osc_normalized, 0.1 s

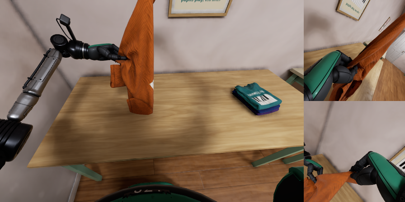R 545 -40 610, 23 28 -93, 85 41 34, 0, tips 14 45 123, 23 51 126, 5 53 126, -12 47 122, -28 49 109. L 535 81 372, -50 -78 -38, -84 54 0, 0, tips 22 -60 115, 21 -79 129, 4 -45 124, -12 -69 122, -27 -70 110. Base. Camera 97 -5 602, 67 -5 -74, -7 -100 0

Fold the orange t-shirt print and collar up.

[0.000, 0.000, 0.000, 0.000, 0.000, 0.000, 1.00, 0.000, 0.000, 0.000, 0.000, 0.000, 0.000, 0.000, 0.000, 0.000, 0.000, 0.000, 0.000, 0.000, 0.000, 0.000, -0.010, 0.042, 0.024, 0.025, -0.027, 0.044, 1.00, 0.000, 0.000, 0.000, 0.000, 0.000, 0.000, 0.000, 0.000, 0.000, 0.000, 0.000, 0.000, 0.000, 0.000, 0.000, 0.000, 0.000, 0.000]
